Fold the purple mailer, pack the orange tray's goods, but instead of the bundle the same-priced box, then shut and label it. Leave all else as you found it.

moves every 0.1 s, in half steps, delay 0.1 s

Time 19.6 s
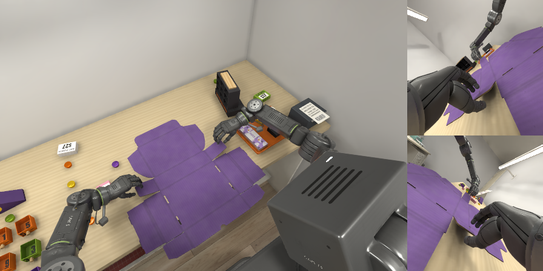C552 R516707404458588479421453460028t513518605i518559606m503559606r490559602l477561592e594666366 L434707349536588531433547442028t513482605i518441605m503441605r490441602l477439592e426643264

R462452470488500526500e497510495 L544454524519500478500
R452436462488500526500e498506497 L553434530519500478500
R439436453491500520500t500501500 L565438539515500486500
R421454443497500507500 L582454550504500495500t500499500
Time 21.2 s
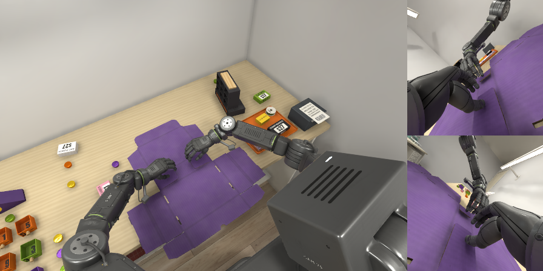C552 R486709384455586477423450461026t512520605i518559606m503559606r490559602l477561592e582672363 L463709369538586533435551444025t513479604i518441605m503441605r490441602l477439592e433647279

R503490501 L498486497
R506478501 L493466493t501501500
R513458506 L477438482500500500500
R523442509 L459416469t500502500
R535430518t500499500 L443404456
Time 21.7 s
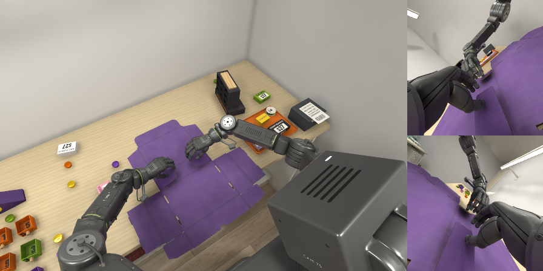C552 R487707385455586477423450461026t513521605i518559606m503559606r490559602l477561592e583671364 L462705368538586533434550444026t513479604i518441605m503441605r490441602l477439592e431644277

R546426528 L440406446500498500500t499504500i500497500m500497500r500497500l500497500
R555426534 L477434427502488499500t499504500i500495500m500496500r500495500l500496500
R558430532502500499500t500498500i500502500m500502500r500502500l500502500 L526466410503478498500r500496500
R550440508506496491500t500492500i500507500m500507500r500508500l500508500 L576498397505468497500t500502500m500498500
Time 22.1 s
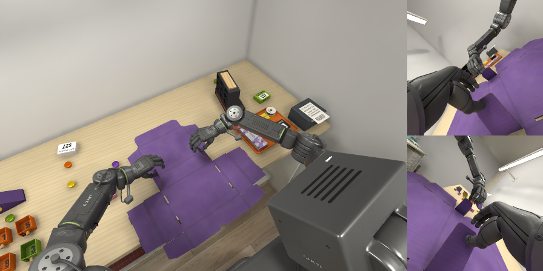C552 R493696389455586477423450461027t512520605i518559606m503559606r490559602l477561592e589667366 L454691360537586534435550443032t513483604i518439605m503439605r490438602l477436592e426634267

R538454478513492480500t500487500i500513500m500513500r500512500l500513500e535456518 L607516392507464496500
R522474446518488469500t500484500i500516500m500516500r500514500l501513499 L621526392507462493500
R511490424521486463500t500482500i500517500m500517500r500517500l501512497 L625530392507462493500
R503506412522484460500t500482499i500516499m500517500r500518500l500512495 L624532393507464493500
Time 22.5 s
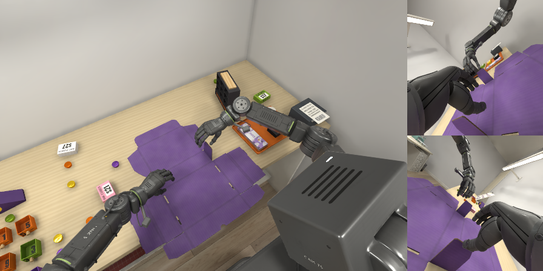C552 R500688388463591481420458456051t512508605i518572606m503571606r489571603l477574592e595661369 L467693345531584544448554434035t513484604i518437605m503437605r490436602l477435592e422637247

R502518411523486462500t500487498i500512498m500513499l499510495 L619532393507464496500
R505536414521490465500r500507499 L618532394508462497500e554626399
R507554417518494472500l500502499 L619532396508460497500
R510568423515496476500m500501500 L618532399508460495500
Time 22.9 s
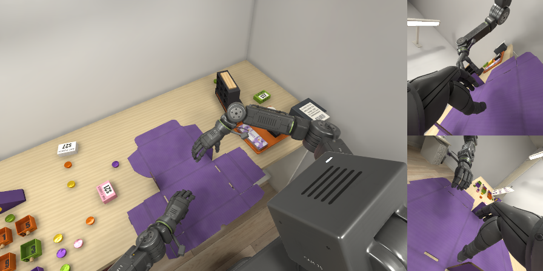C552 R501691375484598491418482446081t512490603i518589604m503589605r489589603l476586586e596656371 L486698329524582552463557426036t513485604i518437605m503437605r490436602l477435592e427656230

R511576429513498480500r500501500 L612536407510460494500
R509576444511500484500l500501500 L589550427507468496500
R507574460507500488500 L562564449505478497500
R504564476l500501499e493518493 L535568473
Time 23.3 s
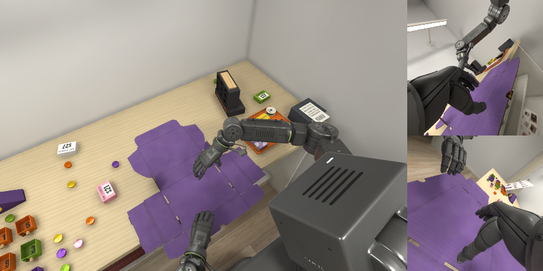C552 R503702364497600499417496444081t512489603i518589604m503590605r489590602l476587586e595659370 L503704314514579560481561423036t513485604i518437605m503437605r490436602l477435592e439673218

R502556489 L513564491
R502544496 L496544509
R502536499l500501500 L486524523e496506519
R502528499 L482498528
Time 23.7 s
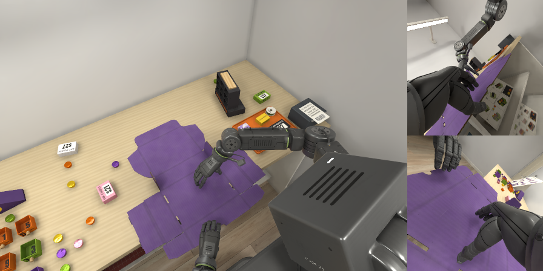C552 R503712361500600500417500444081t512489603i518589604m503590605r489590602l476587585e594661369 L507714312512578561485562423036t513485604i518437605m503437605r490436602l477435592e446679214

R502524499 L483478525
R501520497 L485460521
L486448519
L481440526t497496500
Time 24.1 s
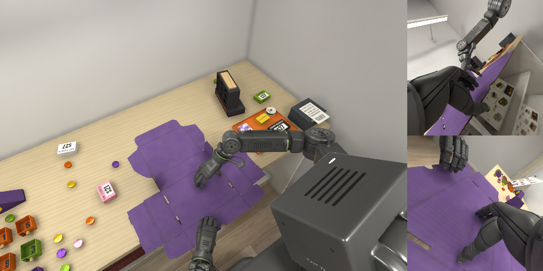C552 R503714361498600500417498444081t512489603i518589604m503590604r489590602l476588586e594663368 L504712316512579561485562423039t515488605i518437605m503437605r490436602l477435592e444679218

R502516499t501501500m501498502 L477436534t497493500
Rt502502501 L469440548t497490500
Rm502497503 L462450560t496487499
Rm502496503 L458468567t496487499
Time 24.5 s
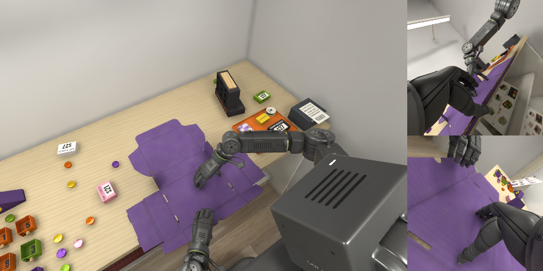C552 R503714361497600500417498445081t512488603i518589604m502592604r489590602l476588586e594663368 L501703320512579561485562423043t515492605i518437605m503437605r490436602l477435592e440676222

Rt502502501 L456486568t495487498
Rm503495503 L457502563t495487498e484492541
Rt503502501m503494503 L463514557t495489498e489496535
L468520546t495490499
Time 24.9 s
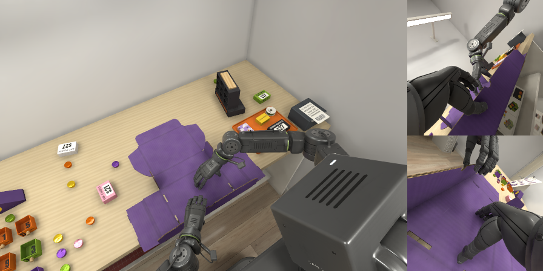C552 R503714361497600500417497445081t512489603i518589604m502592605r489590602l476588586e595663368 L495700329512579560485562423036t514485604i518437605m503437605r490436602l477435592e436674229

Rm503493502 L476522537t494491499
Rm503493502 L483520525
Rm503492502 Lt495496499
Lt495498499
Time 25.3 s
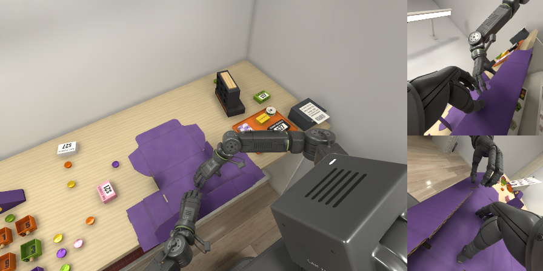C552 R503714361497600500417497445081t513489603i518589604m503592605r489590602l476588586e595663368 L491703335512579561485562423030t513479604i518437605m503437605r490436602l477435592e436674232

Rm503492503 Lt494499499
Rm503491503 L496506509t493501500
Lt493501500
Rm504491502 Lt492502500
Rm504490502 Lt492503501
Rt503503501 L499502503t492504501
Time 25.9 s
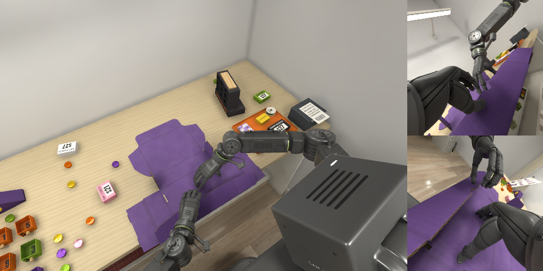C552 R503714361497600500417497445081t512489603i518589604m502592605r489590602l476588586e595663368 L491703335512579560485562423031t514480603i518437605m503437605r490436602l477435592e436674233

Rm504489502 L502494492501504502500t491505501
L513486473t491506500
L528482447500506500500t491507500
L534486424500508500500
